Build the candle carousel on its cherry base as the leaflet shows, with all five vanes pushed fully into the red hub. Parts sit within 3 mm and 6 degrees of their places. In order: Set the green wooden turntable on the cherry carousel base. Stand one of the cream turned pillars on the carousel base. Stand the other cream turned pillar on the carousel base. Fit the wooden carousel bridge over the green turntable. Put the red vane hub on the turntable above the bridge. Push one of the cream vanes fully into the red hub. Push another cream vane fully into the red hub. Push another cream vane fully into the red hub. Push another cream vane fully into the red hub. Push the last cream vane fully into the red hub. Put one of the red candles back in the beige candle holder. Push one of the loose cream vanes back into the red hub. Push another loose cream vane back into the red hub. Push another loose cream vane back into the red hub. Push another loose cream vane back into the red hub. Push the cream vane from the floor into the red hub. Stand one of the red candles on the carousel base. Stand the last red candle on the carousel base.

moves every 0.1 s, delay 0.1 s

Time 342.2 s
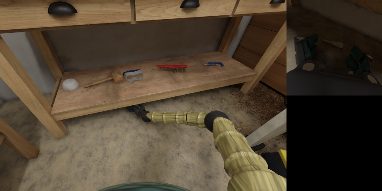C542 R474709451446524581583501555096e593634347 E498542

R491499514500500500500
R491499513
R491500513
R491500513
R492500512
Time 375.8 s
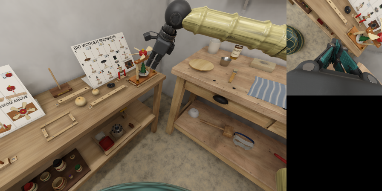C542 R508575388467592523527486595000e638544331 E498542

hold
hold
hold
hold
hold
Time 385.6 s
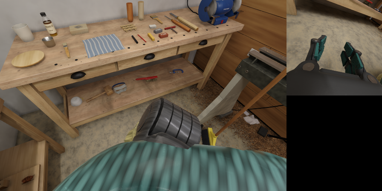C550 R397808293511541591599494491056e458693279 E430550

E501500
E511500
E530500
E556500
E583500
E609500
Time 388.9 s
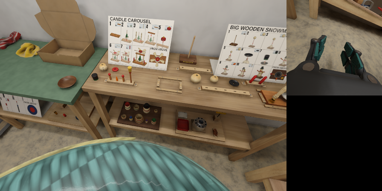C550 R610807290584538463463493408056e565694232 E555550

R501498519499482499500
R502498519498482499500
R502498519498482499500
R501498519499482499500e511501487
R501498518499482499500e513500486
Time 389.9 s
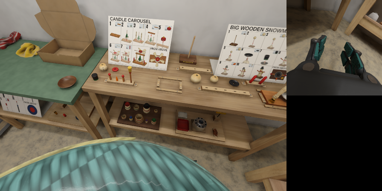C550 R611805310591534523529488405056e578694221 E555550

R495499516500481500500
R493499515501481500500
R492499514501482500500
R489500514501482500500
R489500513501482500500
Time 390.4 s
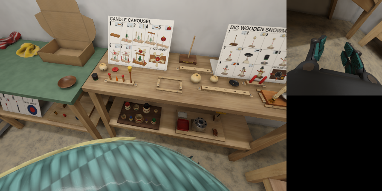C550 R607804319578534553559488420056e587691218 E555550

R488500513501482501500
R488499514501481501500
R488499513501481501500
R487500512501482501500e512493501
R488500513501482500500
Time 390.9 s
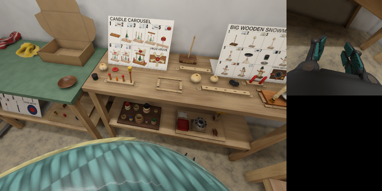C550 R599804326555533577583490445056e596687218 E555550

R487500513501482500500
R488499513501481501500
R488499513500481501500
R488500513500482501500
R488500512501484501500
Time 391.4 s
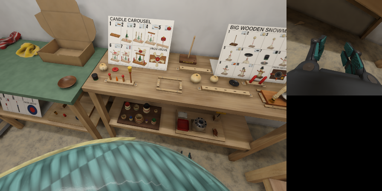C550 R592804333525532591597491477056e601683223 E555550

R491499510501486500500
R494499506500490500500
R497500504500494501500
R499500503
R499499501
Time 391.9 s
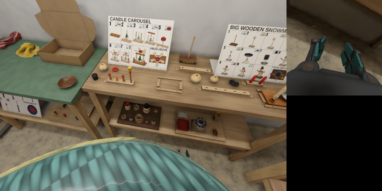C550 R588805337507531595600492496056e602679229 E555550

hold
hold
B500500501
B500500511
B500500528
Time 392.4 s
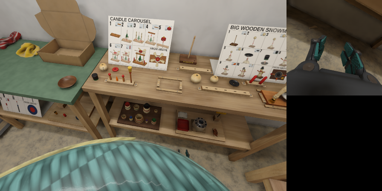C550 R588804337507531595600492496056e602679229 E555550

R499500501 B500500544
R499500501 B500500553
R499500501 B500500552
B500500544
B500500528
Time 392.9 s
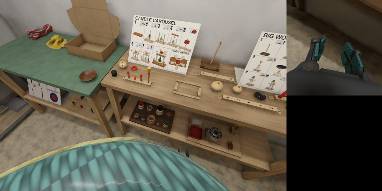C550 R588804337507531595600492496056e602679228 E555550

R501500499
hold
R501500499
hold
hold
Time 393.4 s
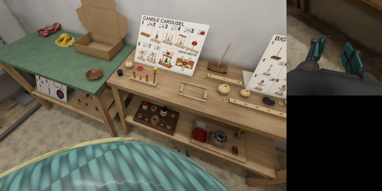C550 R588804337507531595600492496056e602679230 E555550

hold
E495499
E475495
E445490
E411484
E384479
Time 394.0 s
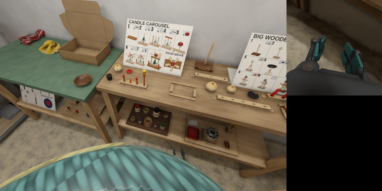C549 R572805348493531595599492509056e601680244 E547549

E369476
E367476
E380478
E407483
E443490
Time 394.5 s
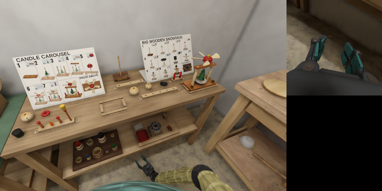C542 R483807366435531570571492570056e571682303 E508541

hold
hold
hold
hold
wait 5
Re504501503
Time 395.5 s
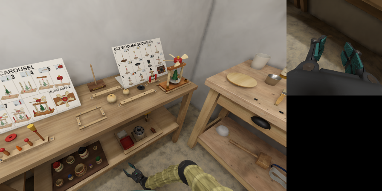C540 R464808362426531560561492579056e559683312 E500540

R500499500
Re506502505
Re507502505
Re508504506
Re508503506
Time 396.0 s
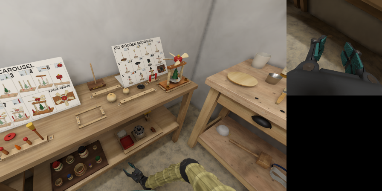C540 R464805362426531560561492579056e562681314 E500540

Re508504507
Re509504507
Re510505507
Re511505508
Re511506508
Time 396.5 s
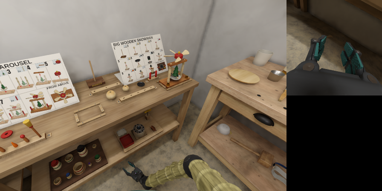C540 R464800362426531560561492579056e567678317 E500540

Re511506508
Re512507508
Re512507508
Re512508508
R499499500e512508508
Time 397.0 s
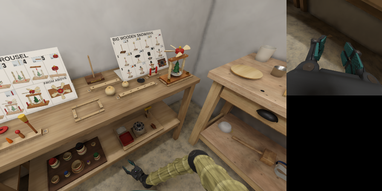C540 R464791362426531560561492579056e574673322 E500540

Re512508508
Re511508508
Re511509508
Re512509508
Re511510507
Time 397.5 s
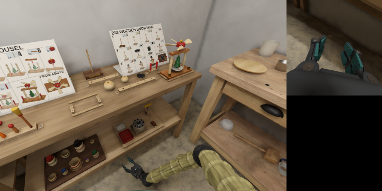C540 R464780362426531560561492579056e580667326 E500540

Re511509507
Re510509507
Re510510506
R499499501e509510506
Re509509506
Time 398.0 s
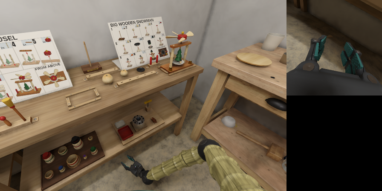C540 R464769362426531560561492579056e586661330 E500540

Re508509506
Re508509506
Re508510505
Re508510505
Re507509505
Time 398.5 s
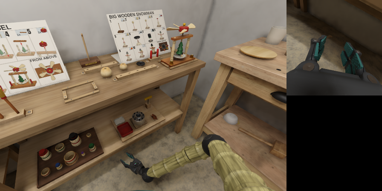C540 R464758362426531560561492579056e592654333 E500540

R499500500e506509505
Re507509505
Re507509505
Re507509505
Re506509505
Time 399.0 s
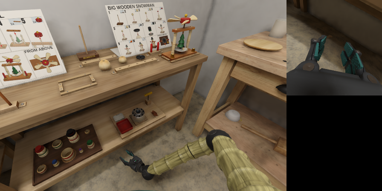C540 R464747362426531560561492579056e596648336 E500540

Re506509505
Re506509505
Re506509505
Re506509505
Re505509505
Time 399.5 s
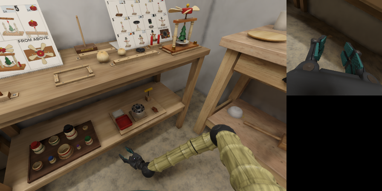C540 R464736362426531560560492579056e599641339 E500540

Re505509504
Re505509504
Re504509504
Re504508504
Re503507504
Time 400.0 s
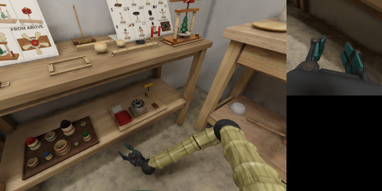C540 R464724362426531560560492579056e603634342 E500540

R499500501e503507503
Re502507502
Re502506503
Re502505503
Re502505502
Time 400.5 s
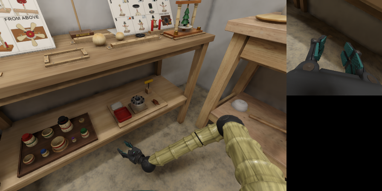C540 R464715362426531560560492579056e604628344 E500540

Re501505501
R500501500e501504501
Re501503501
Re501503501
hold
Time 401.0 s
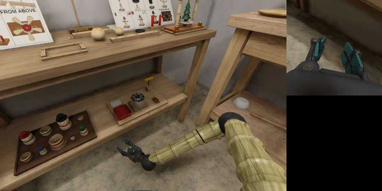C540 R464710362426531559560492579056e606625345 E500540

R500500500500501500500e500502501
Re500502501
hold
hold
hold
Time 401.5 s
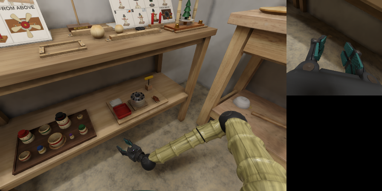C540 R464708362426531560561492579056e606623345 E500540

hold
R497505499500502500472
R494511499499504500500
R489520498498508500500
R485526497497511500500
